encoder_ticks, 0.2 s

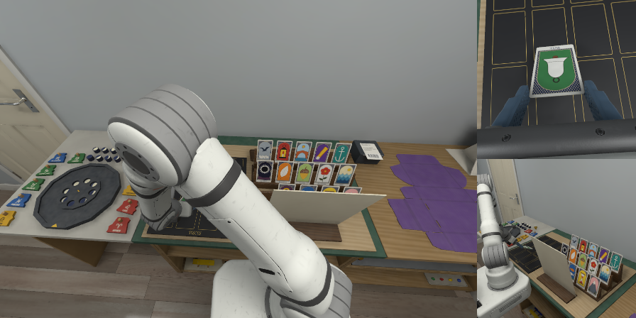R joints -63 36 126 -85 32 -33, 377 358 123, 57 -5 -82, -7 -100 1, 70. Torso joints 594. Base. Head 0 48. Camera 2 150 803, 67 0 -74, 0 -100 0
1334,2455,3485,1076,2413,1667,70,594,0,0,2048,2047,2594

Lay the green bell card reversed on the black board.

1324,2473,3482,1055,2413,1705,69,594,0,0,2048,2049,2593
